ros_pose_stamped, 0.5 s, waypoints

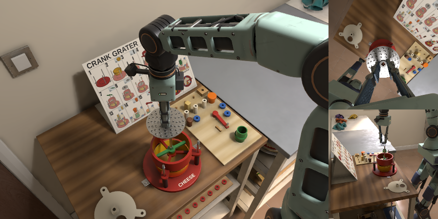R 455 3 270, 1 0 -100, 80 -60 1, 23. Base. Camera 48 268 889, 54 -35 -77, -59 -81 -5
pose: {position: {x: 0.4554, y: 0.0026, z: 0.2703}, orientation: {x: 0.895, y: 0.445, z: 0.005, w: 0.004}}
gripper: {position: 0.0230}
base: {forward: 0.0000, left: 0.0000, turn_left: 0.000}

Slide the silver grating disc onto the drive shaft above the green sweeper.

pose: {position: {x: 0.4421, y: -0.0026, z: 0.2576}, orientation: {x: 0.895, y: 0.445, z: 0.001, w: 0.002}}
gripper: {position: 0.0173}
base: {forward: 0.0000, left: -0.0001, turn_left: 0.000}
